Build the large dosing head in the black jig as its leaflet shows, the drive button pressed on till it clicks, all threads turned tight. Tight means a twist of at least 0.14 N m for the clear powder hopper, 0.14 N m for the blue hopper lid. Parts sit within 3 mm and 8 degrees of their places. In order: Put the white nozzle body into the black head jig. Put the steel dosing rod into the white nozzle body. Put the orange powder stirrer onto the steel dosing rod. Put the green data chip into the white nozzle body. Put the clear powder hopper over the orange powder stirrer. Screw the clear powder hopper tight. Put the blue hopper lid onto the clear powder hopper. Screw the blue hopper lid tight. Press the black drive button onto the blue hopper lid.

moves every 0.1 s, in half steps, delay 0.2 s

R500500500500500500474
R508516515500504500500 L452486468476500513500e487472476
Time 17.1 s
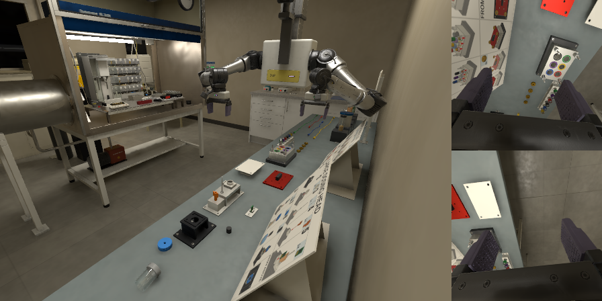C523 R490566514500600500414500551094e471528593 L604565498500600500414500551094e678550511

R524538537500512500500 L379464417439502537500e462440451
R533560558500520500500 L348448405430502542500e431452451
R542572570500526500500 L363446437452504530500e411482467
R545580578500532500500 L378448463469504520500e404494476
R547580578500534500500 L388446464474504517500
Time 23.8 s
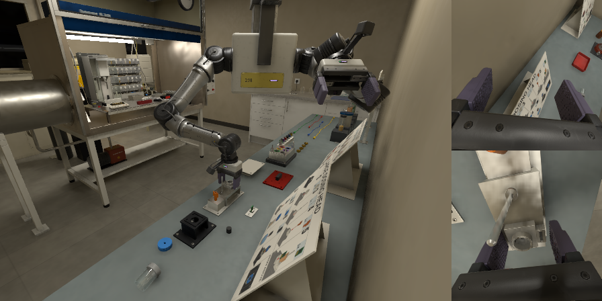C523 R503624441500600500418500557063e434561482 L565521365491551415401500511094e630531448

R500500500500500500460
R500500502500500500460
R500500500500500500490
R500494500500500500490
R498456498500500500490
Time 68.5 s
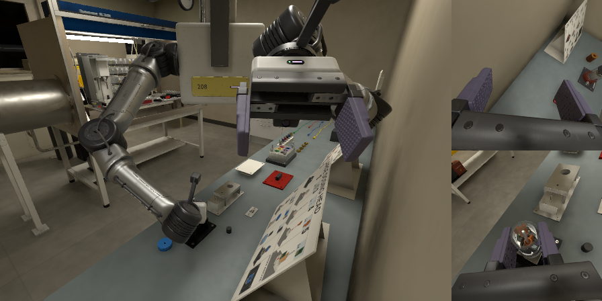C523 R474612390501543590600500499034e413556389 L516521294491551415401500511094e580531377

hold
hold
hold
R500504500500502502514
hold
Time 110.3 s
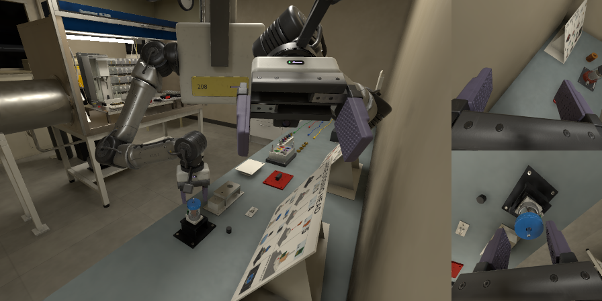C523 R477601388500600500403500475054e402575414 L516521294491551415401500511094e581531377

R613548500500434500500e582464425
R585580498500430500500
R554604501500432498500
R528602501500444498500
R512582501500462500500e518520518
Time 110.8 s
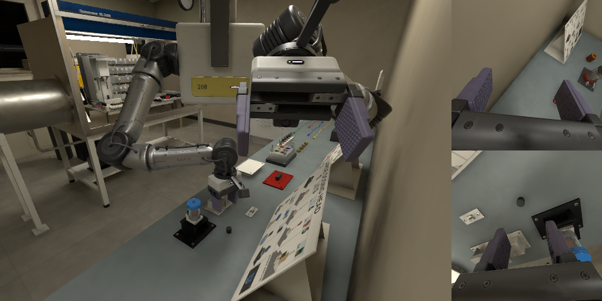C523 R501616388500600500433500426054e420568398 L516521294491551415401500511094e580531377

R504552500500478500500
R502528500500490498500
R500512498
R500504500
hold
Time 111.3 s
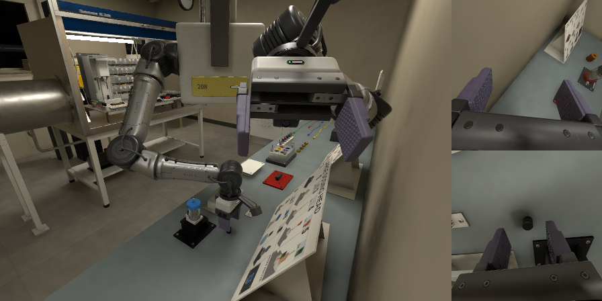C523 R503629387500600500449500414054e423571401 L516521294491551415401500511094e581531377

hold
hold
R498520500500500500475
R498538500
R498540500
R500528500
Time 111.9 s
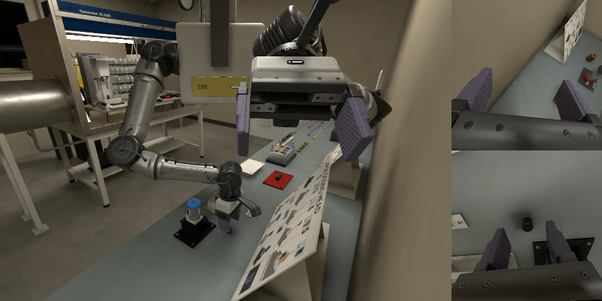C523 R503632388500600501449501414054e423573402 L516521294491551415401500511094e581531377

R500514498498498500500
hold
R500500500
hold
hold
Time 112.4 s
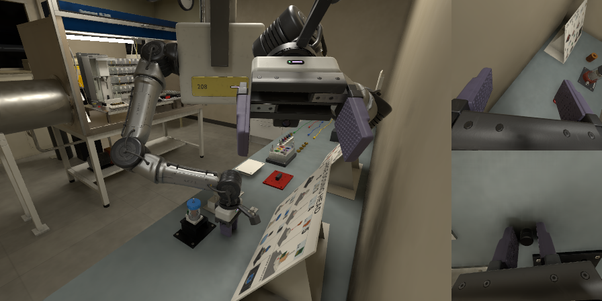C523 R503637388500600500449500414029e424574403 L516521294491551415401500511094e581531377

hold
R500484500500502500505
R500468500
R500462498500500500500
R500468500
R500480500
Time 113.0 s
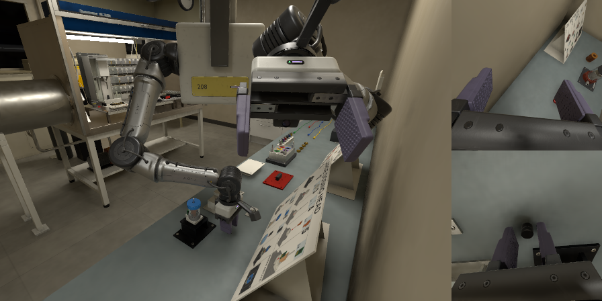C523 R503631387500600500449500414034e423572402 L516521294491551415401500511094e581531377

hold
hold
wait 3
R500520502500500500495
R500538502
R500540502
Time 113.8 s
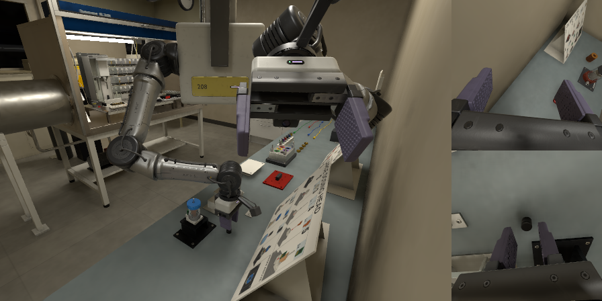C523 R503629387500600500449500414034e423572401 L516521294491551415401500511094e581531377

R500528500
R500514498
hold
hold
R500500500
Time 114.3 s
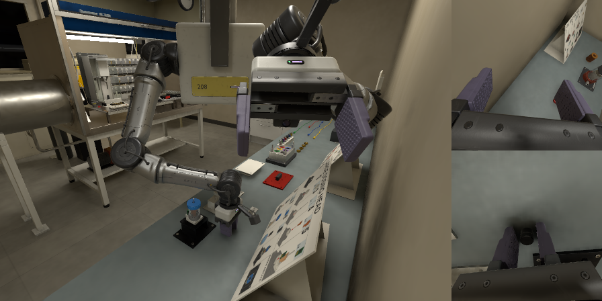C523 R503637388500600500449500414029e424574403 L516521294491551415401500511094e581531377

R500500500500500500471
hold
hold
hold
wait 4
R500494500
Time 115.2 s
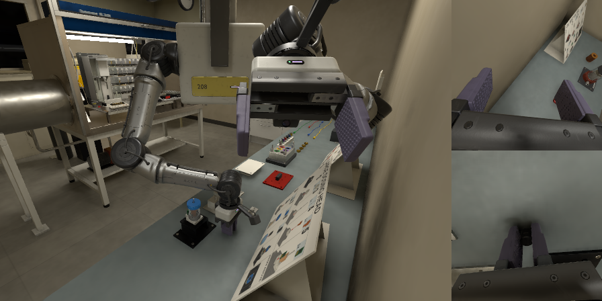C523 R503637388500600500449500414017e424574403 L516521294491551415401500511094e581531377

R498462500e492486485
R494426499e483476476
R482402498e471470472
R468396500
R445402501502500502500
R425412501
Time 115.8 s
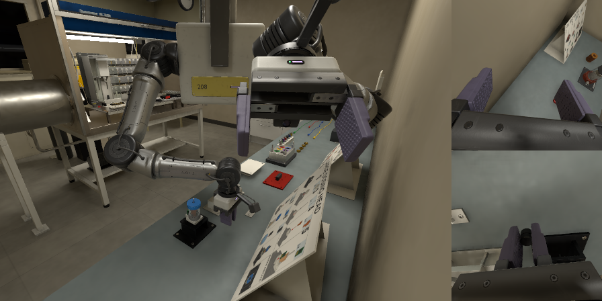C523 R500620388501600499449500414017e418568398 L516521294491551415401500511094e581531377

R411428501
R407446503
R423468503
R445488501
R472500501
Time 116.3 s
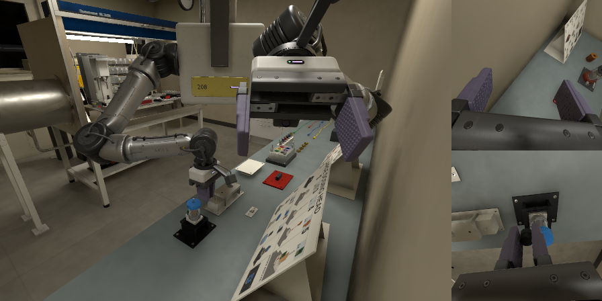C523 R479600388500600500449500414017e397559399 L516521294491551415401500511094e581531377

R488506501
R498506500
hold
hold
hold
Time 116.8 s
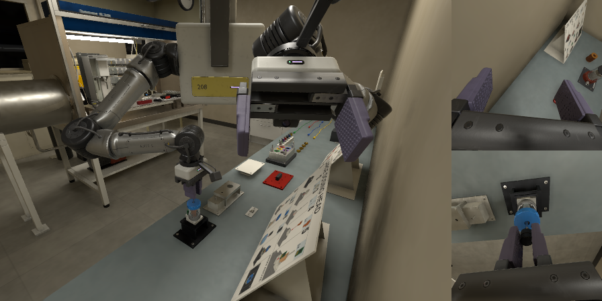C523 R474601388500600500449500414017e393559400 L516521294491551415401500511094e581531377

R498506500
R498514500
R500518500
R500516500
R500514500
R500512500
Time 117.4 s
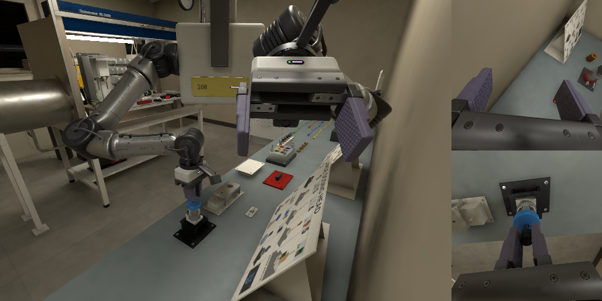C523 R474603388499600500449500414017e393560401 L516521294491551415401500511094e581531377

R500512500
R500516502
R500516502500500500500
hold
hold
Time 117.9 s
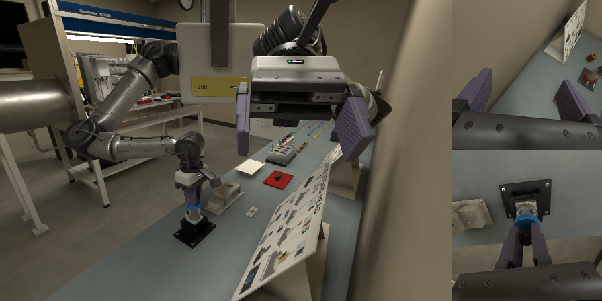C523 R474605388500600500449500414017e393560402 L516521294491551415401500511094e581531377

R498508502500500500513
R498502502
hold
hold
hold
R500492500
